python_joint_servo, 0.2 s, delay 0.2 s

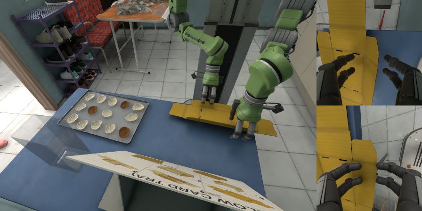R joints -43 -52 46 99 136 86 19, 335 -66 -4, 46 1 -89, -89 -2 -46, 29, tips 18 -23 130, 18 22 130, -18 23 130, -18 -23 131. L joints -19 1 46 60 128 137 -32, 505 47 60, -1 0 -100, 100 1 -1, 69, tips 18 42 145, 18 -43 146, -18 -43 145, -18 43 145. Torso joints 709. Base. Camera 901 -126 555, -65 -21 -73, -26 96 -5
right.servo_j([-0.750, -0.913, 0.798, 1.732, 2.379, 1.502, 0.336])
right.gripper.move(0.029)
right.move_thumb(0.018, -0.023, 0.130)
right.move_index(0.018, 0.022, 0.130)
right.move_middle(-0.018, 0.023, 0.130)
right.move_ring(-0.018, -0.023, 0.131)
left.servo_j([-0.340, 0.017, 0.804, 1.041, 2.237, 2.394, -0.552])
left.gripper.move(0.069)
left.move_thumb(0.018, 0.042, 0.145)
left.move_index(0.018, -0.043, 0.146)
left.move_middle(-0.018, -0.043, 0.145)
left.move_ring(-0.018, 0.043, 0.145)
torso.move(0.709)
base.move(0.000, 0.000, 0.000)

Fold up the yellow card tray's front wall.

right.servo_j([-0.746, -0.911, 0.798, 1.730, 2.383, 1.500, 0.333])
right.gripper.move(0.030)
right.move_thumb(0.018, -0.023, 0.131)
right.move_index(0.018, 0.023, 0.130)
right.move_ring(-0.018, -0.023, 0.130)
left.servo_j([-0.338, 0.069, 0.637, 1.048, 2.373, 2.186, -0.417])
left.gripper.move(0.070)
left.move_ring(-0.018, 0.044, 0.146)
